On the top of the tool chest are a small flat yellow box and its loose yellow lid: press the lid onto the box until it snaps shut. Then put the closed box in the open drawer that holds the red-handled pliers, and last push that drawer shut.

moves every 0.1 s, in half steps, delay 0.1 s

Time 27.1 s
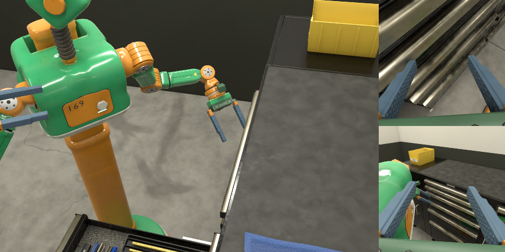C543 R407655439593510535534511407080e352700419 L524764510537561430412500453080e454720537

hold
L497500500
hold
hold
hold
L477494508
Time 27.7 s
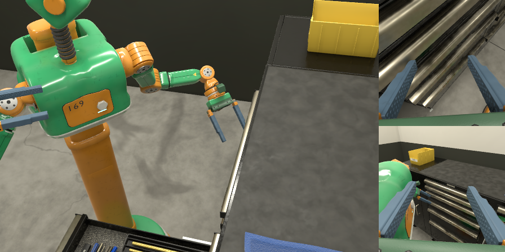C543 R407655439593510535534511407080e352700419 L524764510537561430412500453080e453720537

L451488516
L427482522
L419480525
L429482521
L447486514
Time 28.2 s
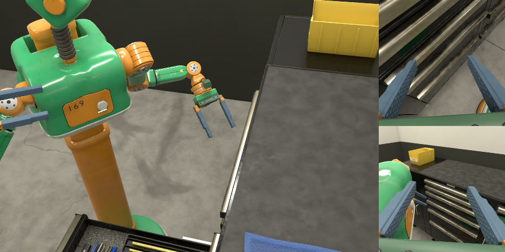C543 R406655440593510535534511407080e352700419 L507760515538561431412500452080e438717538

L474494508
L493500501
hold
L500500500
hold
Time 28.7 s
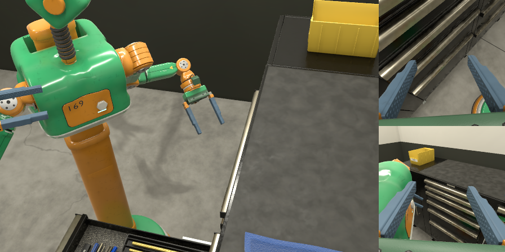C543 R407655440593510535534511407080e352700419 L504759516537561430412500453080e435715538

hold
hold
L501500501
hold
hold
hold
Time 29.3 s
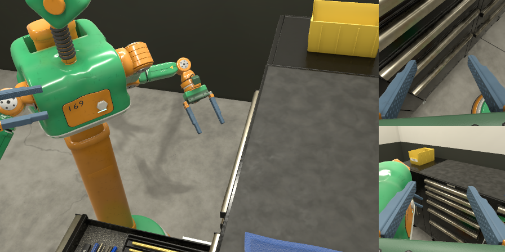C543 R407655440593510535534511407080e352700419 L504759517537561430412500453080e435715538

hold
hold
hold
hold
hold
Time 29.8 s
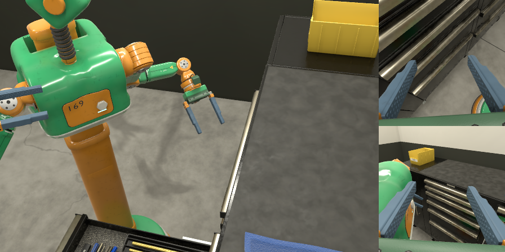C543 R407655440593510535534511407080e352700419 L504759517537561430412500453080e435715538

hold
hold
hold
hold
hold
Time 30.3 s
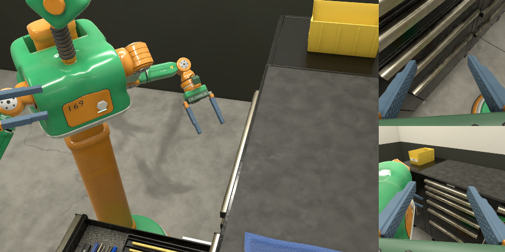C543 R407655440593510535534511407080e352700419 L504759517537561430412500453080e435715538

done
